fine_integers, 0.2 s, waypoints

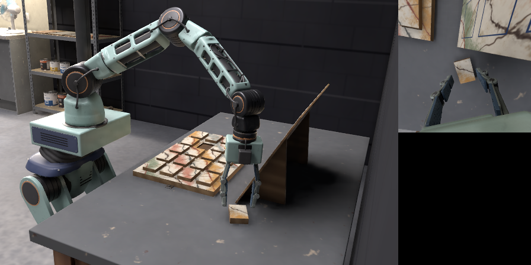R 611 -41 60, 0 -1 -100, 91 42 -1, 67. Base. Camera 921 -981 599, -40 85 -33, 90 44 4
61104,-4091,6004,16842,26502,-156,6713,0,0,0

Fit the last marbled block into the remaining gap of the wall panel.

61054,-4017,5951,16894,26565,-49,6710,1,-1,0
